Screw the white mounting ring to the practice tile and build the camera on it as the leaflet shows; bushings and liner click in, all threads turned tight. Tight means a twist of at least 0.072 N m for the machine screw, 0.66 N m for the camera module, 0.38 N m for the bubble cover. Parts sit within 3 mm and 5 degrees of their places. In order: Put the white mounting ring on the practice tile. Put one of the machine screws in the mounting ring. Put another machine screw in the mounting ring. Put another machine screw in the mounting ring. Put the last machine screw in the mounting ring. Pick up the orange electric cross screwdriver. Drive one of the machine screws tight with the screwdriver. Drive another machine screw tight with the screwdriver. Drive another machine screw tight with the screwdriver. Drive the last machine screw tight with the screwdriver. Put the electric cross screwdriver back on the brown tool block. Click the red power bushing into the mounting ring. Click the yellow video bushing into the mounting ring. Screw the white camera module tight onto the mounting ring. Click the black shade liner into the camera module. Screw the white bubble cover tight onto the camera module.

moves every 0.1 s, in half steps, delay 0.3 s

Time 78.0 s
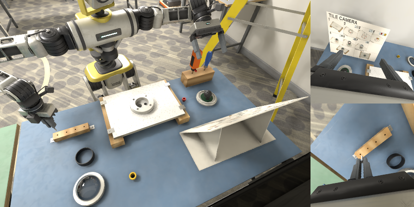C550 R392651343500600500600500492008e328590376 L559595388528564429407500463110e561594489

R594480545e579508405
R596486546e598502408
R597490548e610502415
R595496548e620504427
R596500546e626504440
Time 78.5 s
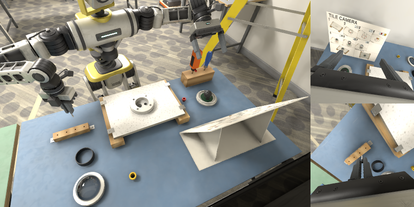C550 R414640353500600500600500492008e342593355 L559595388529564429407500463110e561594489

R597504548e630500452
R597506548e631502467 Le499500502
R596508546
R595516548
R594520547
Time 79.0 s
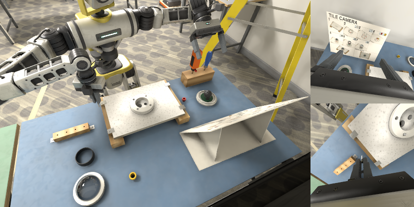C550 R440639366500600500600501492008e376594336 L559595388529564429407500463110e561595488

R587522542
R574524536
R555520524
R533514514
R514508507
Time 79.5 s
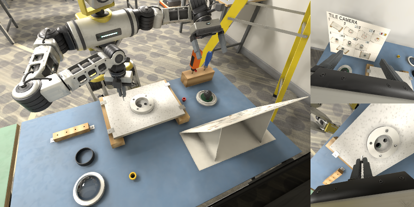C550 R466643379499600500600501491008e410596335 L559595388529564429407500463110e561594489

hold
hold
hold
hold
hold
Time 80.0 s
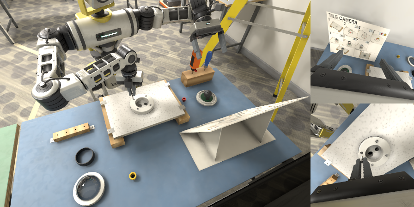C550 R474647383500600500600500492008e419598338 L559595388528564429407500463110e561594489

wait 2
R501502503
R502504505
R502506507
R501506509
R501506509
R502508505
R501510503
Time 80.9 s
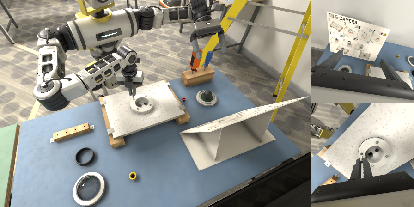C550 R475648384500600500600500491008e419598338 L559595388528564429407500463110e561594489

R500510500
R500510500
R500512500
R500512500
R500510500
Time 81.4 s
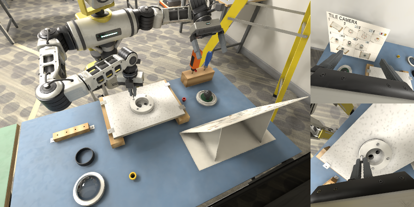C550 R475650385500600500600500492008e420600338 L559595388528564429407500463110e561594489

R501510498
R501512498
R498512499
R498510499
R500510500
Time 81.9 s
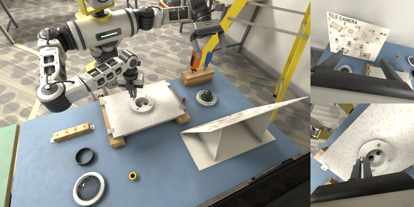C550 R475653385500600500600500492008e420601338 L559595388528564429407500463110e561594489

R500512500
R500512500
R500508500
R500506500
R500504500
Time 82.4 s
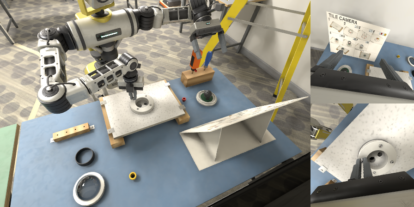C550 R475656385500600500600500492008e419603338 L559595388528564429407500463110e561594489

hold
hold
R500500500499500502513
hold
hold
hold
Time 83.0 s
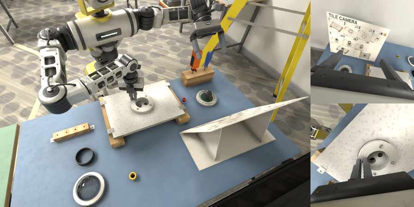C550 R475658385500600500600500492008e419604338 L559595388528564429407500463110e561594489

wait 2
R498494499 L501502504504496501500
R499488497501504498500 L502502511506492502493
R496476494505510498500 L503504522508484503500
R491464488509516499500 L504508531511476506492
R487458483511526498500 L502510535514470509500
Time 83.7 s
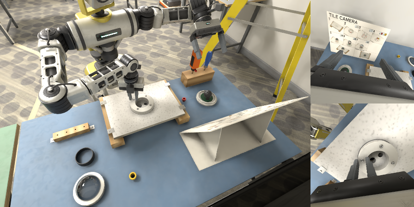C550 R475657385499600500600501492021e420603339 L559595389529565430408500462110e561594488

R485456477514530497500 L503512537516468510493
R482456472515532495500 L503512539516468510500
R481458470515534495500 L503514539515468512494
R480464467515534495500 L503514539515468512500
R479466465513534494500 L501514539512468513494
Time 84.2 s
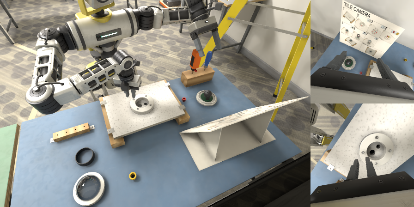C550 R472649382502600507597500476021e411601336 L560597396538572442417499444090e562594485

R476468461514534492500 L501514539512468513500
R476472461514532492500 L501514539512468515494
R476476459512532491500 L499514538511468517500
R477476458510534489500 L499516538509466516500
R476478455510534489500 L499516538507466515500
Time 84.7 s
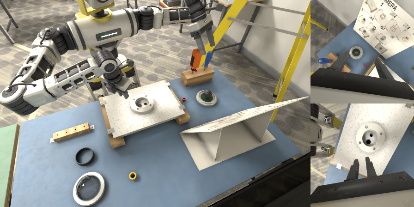C550 R467638373512598518584499446021e394599334 L561601407543583465438499422078e562593481

R474480454510532489500 L499514538507468515500
R475482452510532489500 L498514535506468517500e490472528
R475484451509534488500 L498516535506468517497e490476528
R475486451507534486500 L497516537504468518500e489488530
R475490452505534485500 L496516535502468518500e490496526
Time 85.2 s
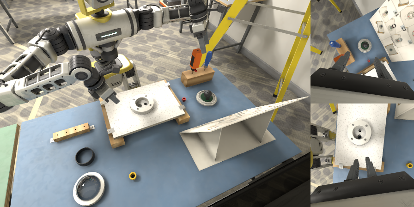C550 R459631360530593522561500421021e374599337 L560605418537592487468499405072e561589485

R474490450505534487500 L497516533500468517500e491504524
R474492448505532487500 L497516533500468517500e490508528
R474494448504532484500 L497518533499468519500
R472496447502534484500 L495516530499468519500
R472498447501534485500 L495518530498468518500
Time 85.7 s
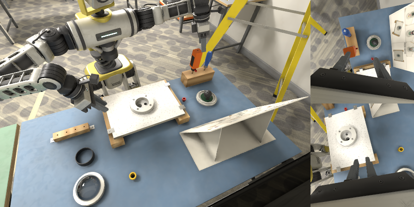C550 R452627346548586516532500405021e357598344 L560610428523597499498499400069e559586493

R472498447501534485500 L496518528496470516500
R472500447499534485500 L497516525497474514500
R472506447499534485500 L498512518496480511500
R472510447497534484500 L498508510498488506500
R471510447497532484500 L499504504499494502500
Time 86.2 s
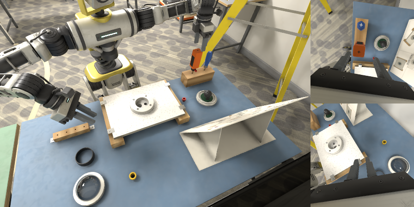C550 R445626332563578500501500400021e343596354 L558615436505600501528500404069e555590501

R473512452497530486500
R477514458496528488500
R483512470496520492500
R490508481498512495500
R495504490499506497500
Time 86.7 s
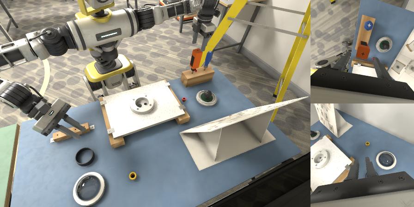C550 R437629317570568478470500405021e335593363 L558616439500600500539500408069e553592505

hold
R500500500
hold
hold
hold
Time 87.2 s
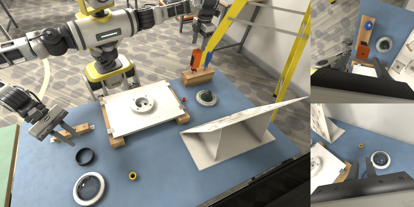C550 R435630312570564469460500408021e334592365 L558616439500600500539500408069e554592505

hold
L502508501
L504520499502502501500
L504540499
L503556499
L500564500
L500566500
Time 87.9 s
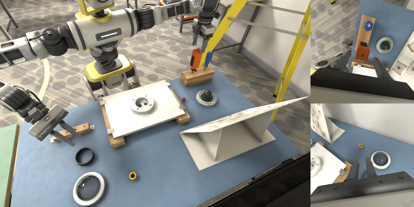C550 R435630313570564469460500408021e334592365 L558619439500600500538500408069e553592505

L500558500
L500544500
L500526500
L500512500
L500504500
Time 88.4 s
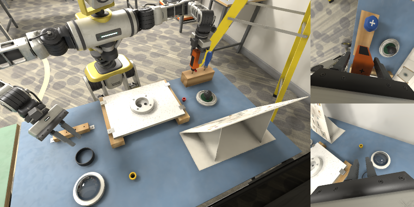C550 R435630313570564469460500408021e334592365 L559636439500600501538501407069e551594509

hold
hold
L500500500500500500460
L500500500500500500460
L500500500500500500460
L500500500500500500490
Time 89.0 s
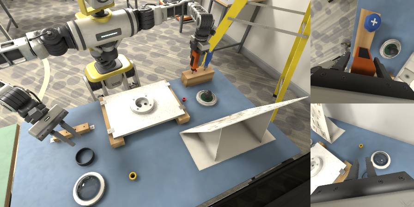C550 R435630313570564469460500408021e334592365 L559639439500600500538501407069e550594509

L500500500500500500490
L500500500500500500490
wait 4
L500486500
L500470500
L500446500
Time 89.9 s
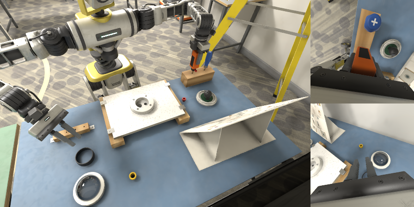C550 R435630313570564469460500408021e334592365 L559639439500600501538501407042e550594509

L501424498
L501412492
L499410480
L495422460
L488438438e531464428
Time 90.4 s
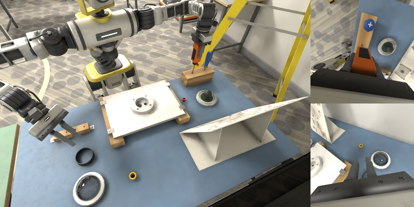C550 R435630313570564469460500408021e334592365 L559628439500600500538500407042e552593508

L476456421e529456421
L463468414
L450480416
L438486418
L430490423
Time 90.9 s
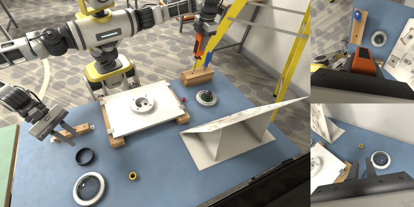C550 R435630313570564469460499408021e334592365 L555608423500600501538501407042e559585491

L425494426e498466418
L421498431e493466421
L417500436e487470419
L414502439e483476417
L413506441e477478417
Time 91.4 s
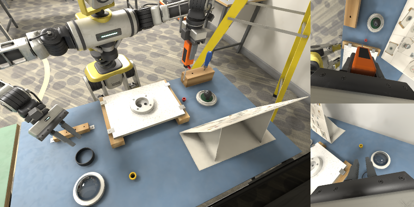C550 R435631313570565469460500408021e334592365 L537606402500600501538501407042e562575467

L411508446e472480419
L409510452e467482422
L406512455e460484422
L404516461e457486425
L404520467e453488430
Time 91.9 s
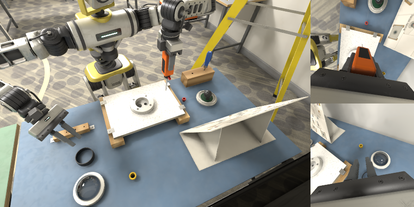C550 R435630313570565469460500408021e334592365 L515608387500600501538501407042e556568444

L405522476e451492435
L412522485e452494444
L422520493
L446514497
L468508501
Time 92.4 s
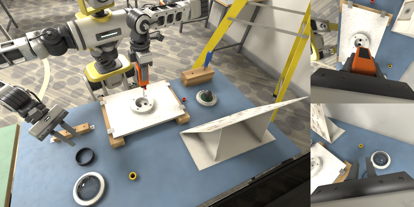C550 R435631313570565469460500408021e334592365 L486613377500600501538501407042e544565423

L487502502
L496500501
hold
hold
hold
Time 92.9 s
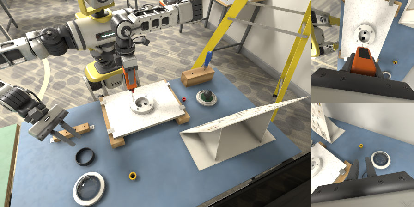C550 R435630313570564469460500408021e334592365 L475617376500600501538501407042e536564415

L502498501498500499500
hold
hold
hold
L497498514
L495500530
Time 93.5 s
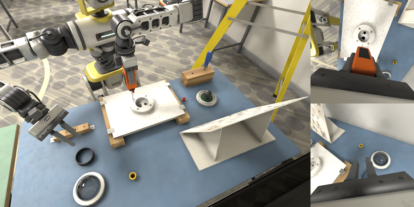C550 R435630313570564469460500408021e334592365 L476617376500600500538500407042e536564416

L496504539
L495506537
L496508522
L499510508
L500512500
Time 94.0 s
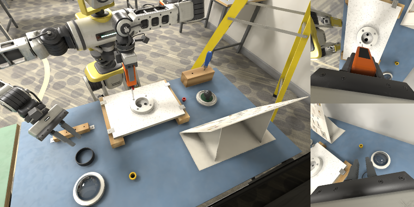C550 R435630313570564469460500408021e334592365 L475618383500600500538500407042e538564417

L501512498
L500512500
L500512500
R500500500 L501514498
L501516498
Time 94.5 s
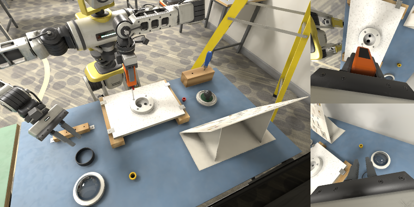C550 R435630313570564469460500408021e334592365 L475620385500600500538500407042e539565418

Le500500500
hold
hold
hold
hold
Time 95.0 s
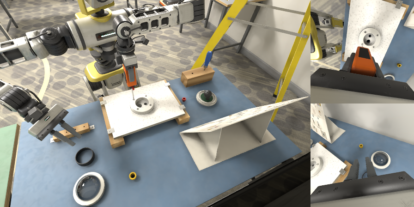C550 R435630313570564469460499408021e334592365 L474621385500600501538501407042e539565417

hold
hold
hold
hold
hold
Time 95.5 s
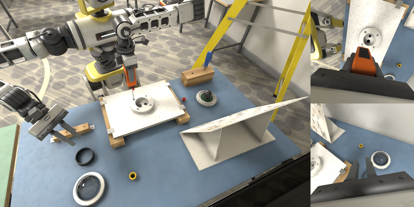C550 R435630313570564469460500408021e334592365 L474621385500600501538501407042e539565418

L501514498
hold
hold
hold
L501514498
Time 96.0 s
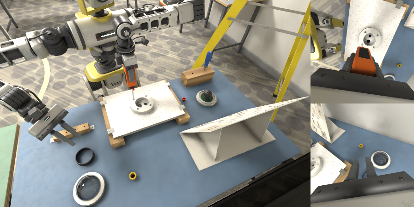C550 R435630313570564469460499408021e334592365 L474621385500600501538501407042e539565417

hold
hold
L500514500
hold
hold
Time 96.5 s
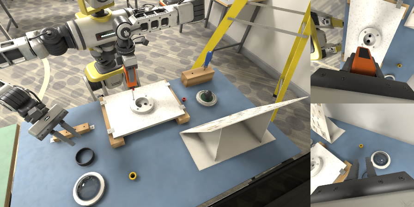C550 R435630313570564469460499408021e334592365 L474621385500600501538501407042e539565417

L501514498
hold
hold
hold
L501514498
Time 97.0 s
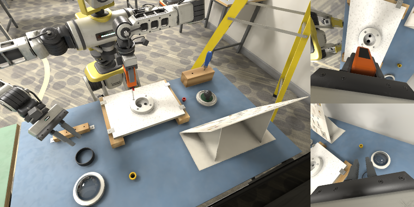C550 R435630313570564469460500408021e334592365 L474622385500600500538500407042e539565417

hold
hold
hold
hold
L501514498
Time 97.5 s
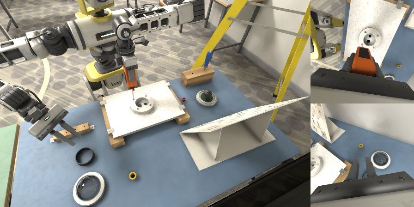C550 R435630313570564469460499408021e334592365 L474622385500600500539500408042e539565417

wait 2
L500502500500502500500
L500490500
L498480499500500500500
L499472497
L503470491500502500500
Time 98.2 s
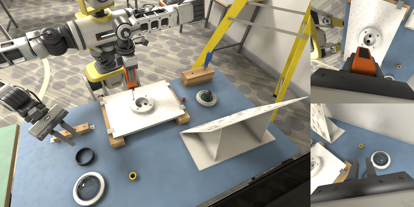C550 R435630313570564469460500408021e334592365 L474622385500600501540501408042e539565417

L509486480
L519492454500502500500
L525496437
L526502441498502499500
L518506456498502499500e495506492
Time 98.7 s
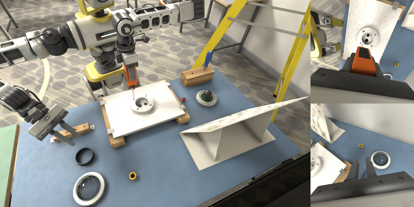C550 R435630313570564469460500408021e334592365 L475617382500600501539501408042e538564418

L508508477e495502496
L503510492e498500499
L501512498
L500512500
L499512502
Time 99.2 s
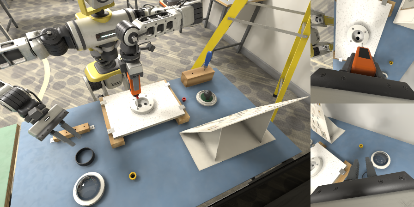C550 R435630313570565469460500408021e334592365 L481619369500600500538500407042e536566415

L500512500
L500514500
L500516500
hold
hold
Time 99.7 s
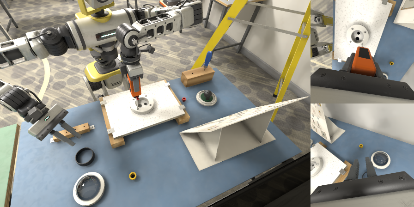C550 R435630313570564469460499408021e334592365 L481620369500600500538500407042e537567415

L501516498
hold
hold
L500516500
hold
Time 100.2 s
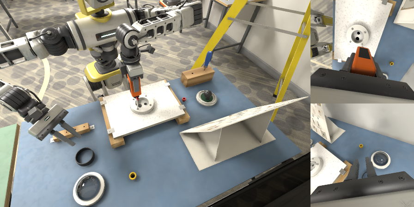C550 R435630313570564469460499408021e334592365 L481621369500600500538500407042e537567414

hold
L501516498
hold
hold
L500516500
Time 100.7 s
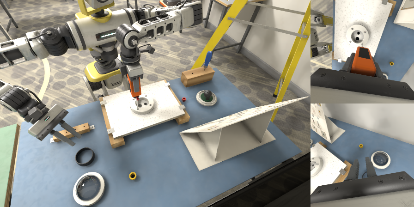C550 R435630313570564469460500408021e334592365 L481621369500600500538500407042e537567414

hold
hold
L501516498
hold
hold
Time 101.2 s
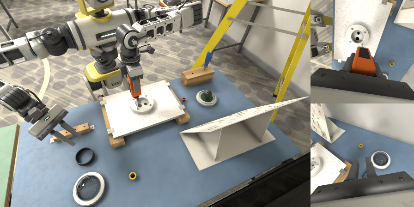C550 R435630313570564469460499408021e334592365 L481621369501600500538500407042e537567414

L500516500
hold
hold
L501516498
hold
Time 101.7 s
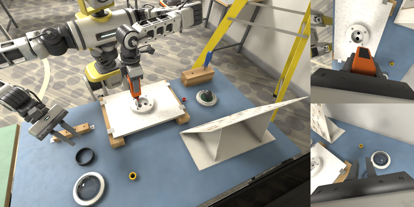C550 R435630313570564469460499408021e334592365 L481621369500600500538500407042e537568414

hold
L500516500
hold
hold
hold
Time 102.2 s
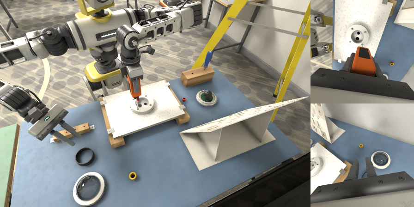C550 R435630313570564469460499408021e334592365 L481622369500600500538500407042e537568414

L501516498
hold
hold
hold
hold
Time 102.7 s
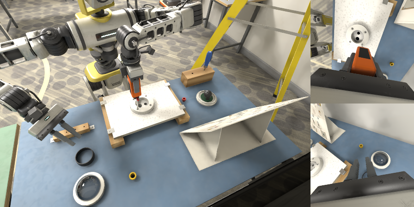C550 R435630313570564469460499408021e334592365 L481622369500600500538500408042e537568414

L500516500
hold
hold
hold
hold
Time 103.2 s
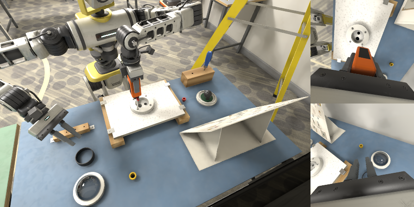C550 R435630313570564469460499408021e334592365 L481622369500600500540500408042e537568414

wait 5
L500504500500502500500
L500490500500500500500
L498480499
L500472500
L509474505
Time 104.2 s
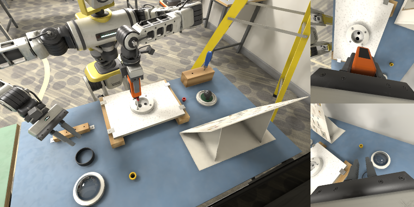C550 R435630313570564469460500408021e334592365 L481622369500600500540500408042e537568414

L524486511
L546492519500502500500
L563496525
L559502524500502500500e541506545
L544506518502502501500e529502536
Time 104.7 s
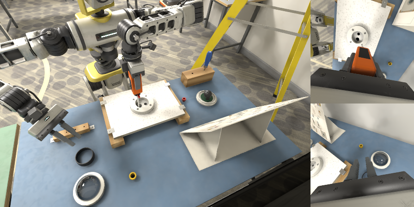C550 R435630313570564469460500408021e334592365 L482618370500600500539500408042e538566416

L524508511e517506519
L509508503e507508505
L500510500e503508499
L498512499e502504501
L500514500
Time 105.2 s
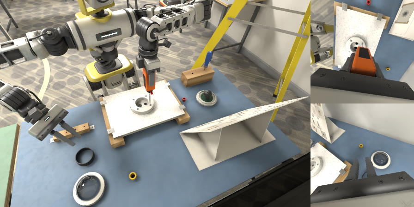C550 R435630313570564469460500408021e334592365 L496618375500600500538501407042e547568426

L500512500
L500514500
L500516500
hold
L500516500
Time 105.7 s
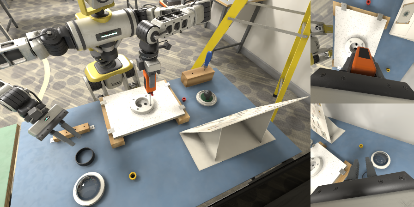C550 R435630313570564469460500408021e334592365 L496620375500600500538500407042e547569426

hold
hold
hold
hold
hold
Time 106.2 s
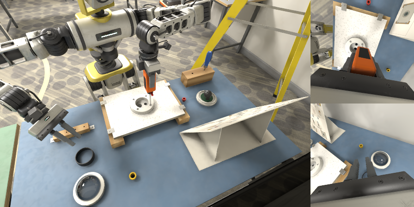C550 R435630313570564469460500408021e334592365 L496621375500600500538500407042e547569426

hold
hold
L500516500
hold
hold
